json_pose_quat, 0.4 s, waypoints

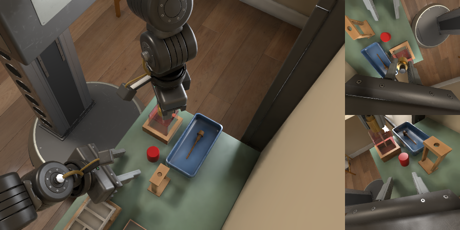R 401 -208 880, 27 69 -67, 93 -36 0, 51. L 415 -78 955, 0 0 -100, -77 64 0, 27. Camera 592 -389 1597, -21 42 -88, 85 53 5
{"right": {"position": [0.401, -0.208, 0.880], "rotation": [0.230, -0.754, -0.515, -0.336], "gripper": 0.051}, "left": {"position": [0.415, -0.078, 0.955], "rotation": [0.002, 0.426, -0.905, -0.002], "gripper": 0.027}}

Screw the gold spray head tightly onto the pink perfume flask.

{"left": {"rotation": [0.001, -0.016, -1.000, 0.000], "gripper": 0.016}}
